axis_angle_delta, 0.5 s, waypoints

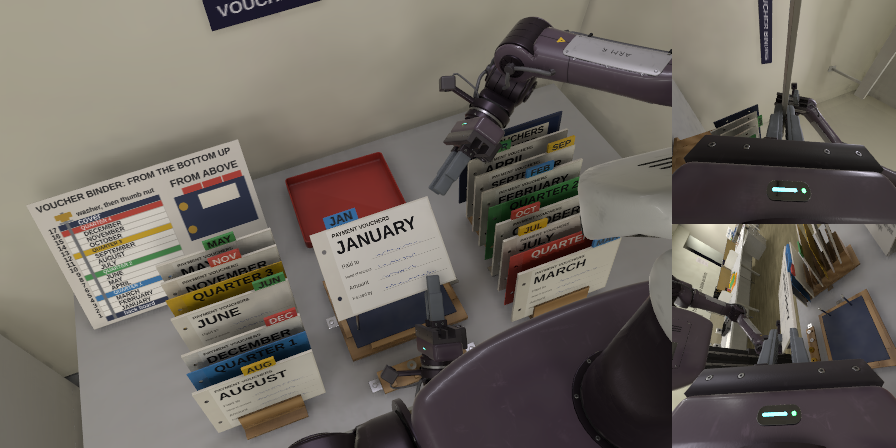R 502 -90 325, -44 79 -44, 69 -2 -72, 16. L 388 -29 229, 82 -24 52, -53 0 85, 4. Base. Camera 6 198 1034, 56 -12 -82, -33 -94 -9

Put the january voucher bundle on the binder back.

right position: -0.9 6.3 -7.1; rotation: -0.31 -0.94 0.16 31.6
left position: 2.6 -4.4 -7.5; rotation: 0.00 1.00 0.00 24.4; gripper: 0.0
base: 0.0 0.0 0.0
